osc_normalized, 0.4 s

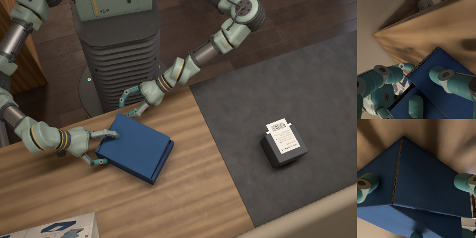R 568 -140 906, 2 72 -69, -91 30 29, 97, tips 0 -56 146, 49 28 147, -49 28 147. L 468 -43 913, 20 -84 -50, -2 51 -86, 36, tips 0 26 147, 22 -13 147, -23 -14 147. Base. Camera 980 -70 2024, -36 16 -92, 26 96 6

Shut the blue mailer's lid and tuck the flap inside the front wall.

[-0.018, -0.004, -0.047, -0.179, -0.038, 0.011, -0.31, 0.000, 0.000, 0.000, 0.000, 0.000, 0.000, 0.000, 0.000, 0.000, -0.088, 0.132, 0.033, 0.000, 0.000, 0.000, 0.45, 0.000, 0.000, 0.000, 0.000, 0.000, 0.000, 0.013, 0.018, -0.004, 0.000, 0.000, 0.000]
